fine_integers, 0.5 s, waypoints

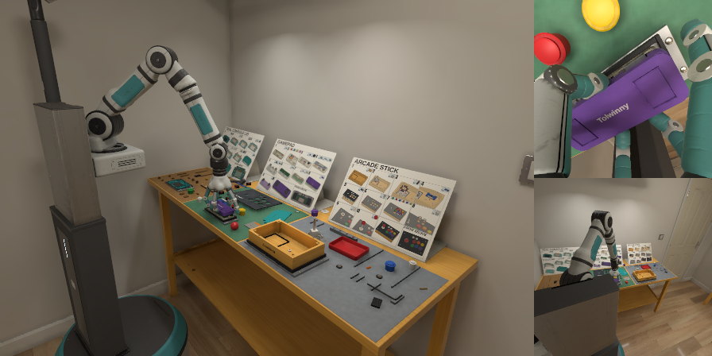R 376 -334 901, -1 1 -100, -99 13 1, 61, tips 0 -37 146, 89 -29 145, 23 32 146, -23 31 146, -92 -31 143. Base. Camera -423 -1377 1465, 69 66 -31, 69 -72 1
37583,-33356,90067,-20685,23643,124,6078,0,-3741,14638,8883,-2917,14483,2267,3160,14602,-2284,3146,14623,-9246,-3078,14346,0,0,0

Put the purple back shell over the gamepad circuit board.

37491,-33367,89530,-20686,23642,122,4624,0,-2557,14287,8959,-2919,14484,1833,2302,14317,-2049,2065,14323,-9017,-2919,14451,2,-24,0
